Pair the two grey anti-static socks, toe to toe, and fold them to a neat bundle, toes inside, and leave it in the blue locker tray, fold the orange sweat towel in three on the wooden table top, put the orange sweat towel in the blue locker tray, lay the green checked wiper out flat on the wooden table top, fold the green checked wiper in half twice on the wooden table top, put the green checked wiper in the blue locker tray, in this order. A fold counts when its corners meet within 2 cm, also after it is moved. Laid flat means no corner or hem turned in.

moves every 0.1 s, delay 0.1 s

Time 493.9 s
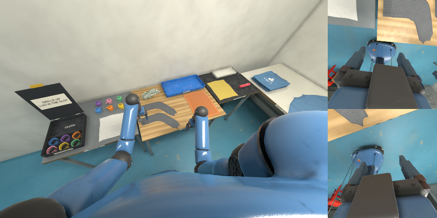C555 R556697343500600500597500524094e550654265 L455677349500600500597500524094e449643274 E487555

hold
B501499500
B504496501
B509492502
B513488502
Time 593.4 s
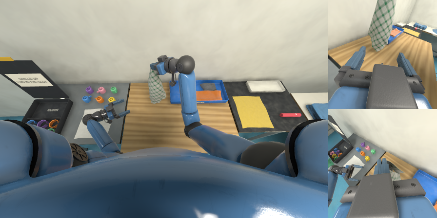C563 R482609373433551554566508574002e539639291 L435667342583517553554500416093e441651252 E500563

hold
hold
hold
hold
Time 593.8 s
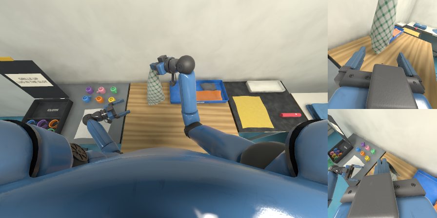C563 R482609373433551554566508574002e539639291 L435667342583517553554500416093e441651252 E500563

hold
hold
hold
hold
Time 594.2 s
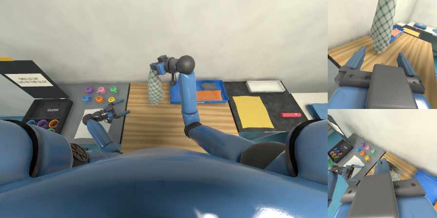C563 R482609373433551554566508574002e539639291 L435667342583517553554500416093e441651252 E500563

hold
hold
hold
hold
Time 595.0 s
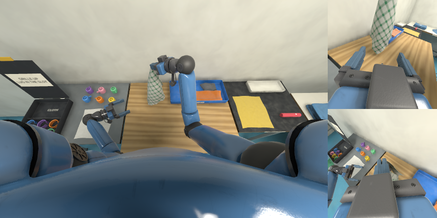C563 R482609373433551554566508574002e539639291 L435667342583517553554500416093e441651252 E500563

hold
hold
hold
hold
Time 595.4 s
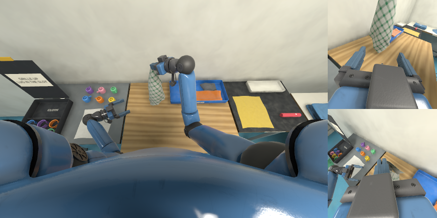C563 R482609373433551554566508574002e539639291 L435667342583517553554500416093e441651252 E500563

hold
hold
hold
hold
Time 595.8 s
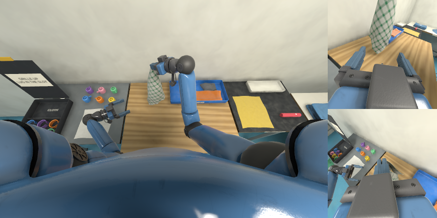C563 R482609373433551554566508574002e539639291 L435667342583517553554500416093e441651252 E500563

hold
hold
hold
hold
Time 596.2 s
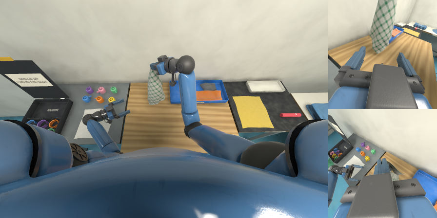C563 R482609373433551554566508574002e539639291 L435667342583517553554500416093e441651252 E500563

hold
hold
R500499500496503503500
R501499501492507505500
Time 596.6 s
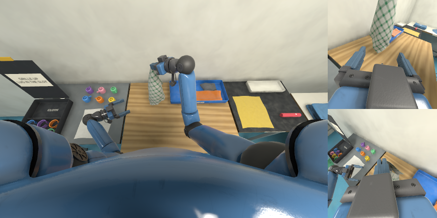C563 R482609373433551554568511573002e539639291 L435667342583517553554500416093e441651252 E500563

R501499501487511507500
R500500500483515509500
R499500499482517509500
R500499500483517509500
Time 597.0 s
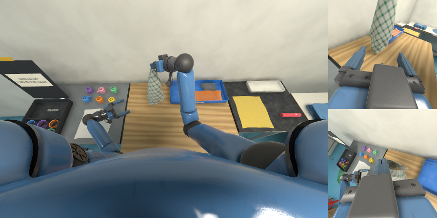C563 R483609373439556556578534552002e537637293 L435667342583517553554500416093e441651252 E500563

R500499500484517510500
R500500500484518510500
R500500499484519510500
R500500499484519510500
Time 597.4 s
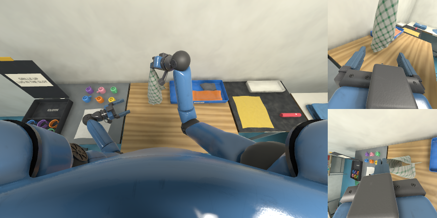C563 R483609373445561557581555518002e534636295 L435667342583517553554500416093e441651252 E500563

R500500500485519510500
R500500500486519510500
R500500499486520510500
R500499500487520511500
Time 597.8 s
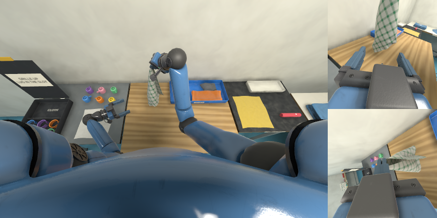C563 R483609373453567558572567481002e531634296 L435667342583517553554500416093e441651252 E500563

R500499500488520511500
R500500499488521510500
R500500499488521510500
R500499500489521511500
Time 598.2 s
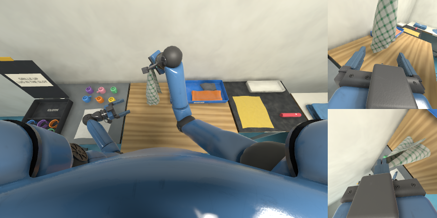C563 R483609373459570559553570452002e529633297 L435667342583517553554500416093e441651252 E500563

R500500500489521511500
R500500500490522510500
R500499499491522510500
R500499499491522511500
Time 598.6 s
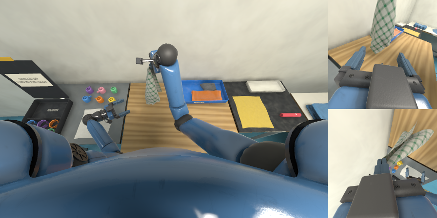C563 R482609373468574559517566427002e525630298 L435667342583517553554500416093e441651252 E500563

R500500500492522511500
R500500500492522510500
R500500499494518508500
R500499499496513506500
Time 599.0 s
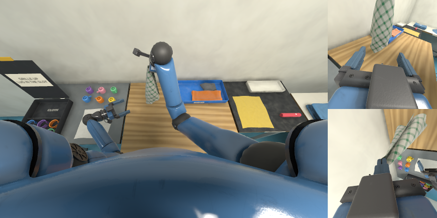C563 R482609373475576559486558420002e522629298 L435667342583517553554500416093e441651252 E500563

R500500500498507504500
hold
hold
hold
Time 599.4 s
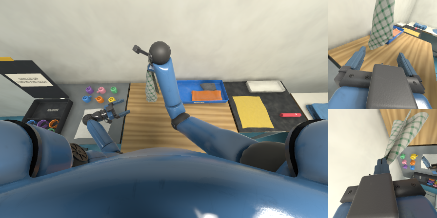C563 R482609373477577560476555420002e521628298 L435667342583517553554500416093e441651252 E500563

hold
hold
hold
hold
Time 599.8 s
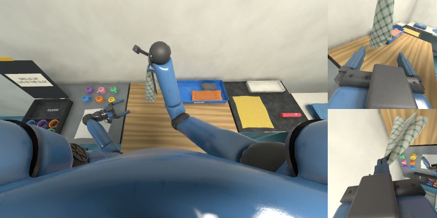C563 R482609373477577560477555420002e521628298 L435667342583517553554500416093e441651252 E500563

hold
hold
hold
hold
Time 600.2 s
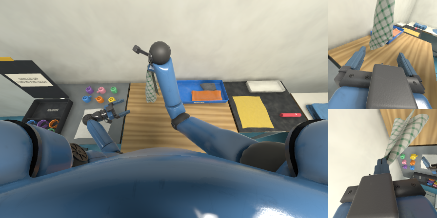C563 R482609373477577560477555420002e521628298 L435667342583517553554500416093e441651252 E500563

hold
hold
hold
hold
